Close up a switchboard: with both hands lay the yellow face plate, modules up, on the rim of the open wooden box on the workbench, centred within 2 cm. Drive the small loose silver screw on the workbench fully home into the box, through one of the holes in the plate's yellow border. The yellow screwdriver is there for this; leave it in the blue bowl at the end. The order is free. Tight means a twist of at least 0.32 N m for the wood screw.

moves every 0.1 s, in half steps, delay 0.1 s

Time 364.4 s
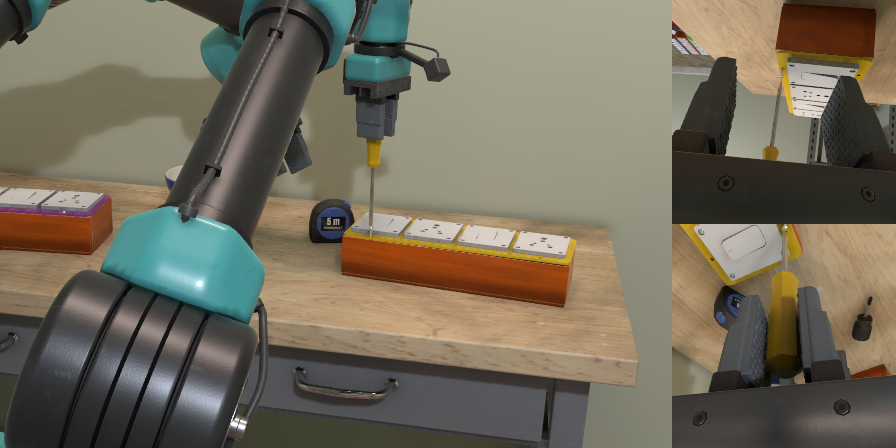C518 R516571580500600500455500411020 L485589595543585469553504584056

R500500502500394500500
R500498500500394500500
R498500500500394500500
R498500500500396500500
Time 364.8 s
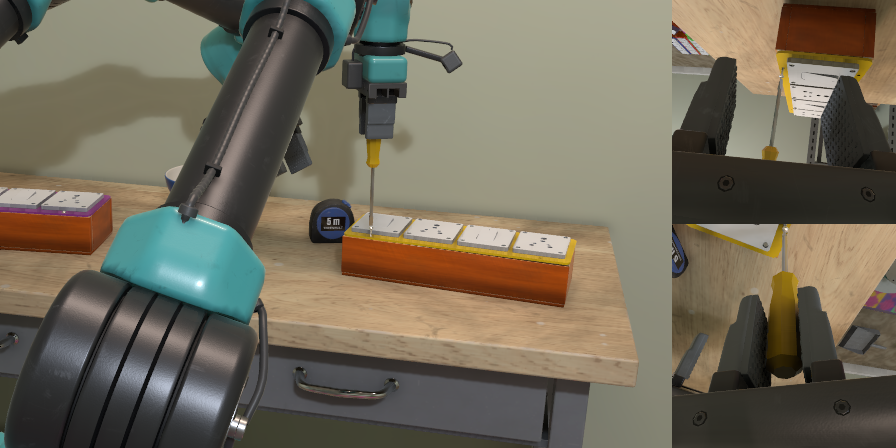C518 R515571580500600500533500406020 L485589595543585469553504584056

R498500504498394500500
R498500502498402500500
R498504500500440500500
R500504500500478500500
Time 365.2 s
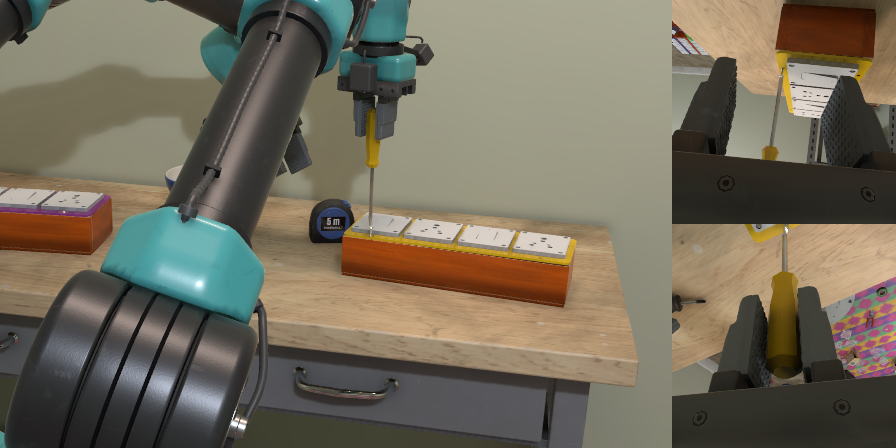C518 R515571580500600500588500452020 L485589595543585469553504584056

R502504500500496500500
R502502498
R504502498
R504502498
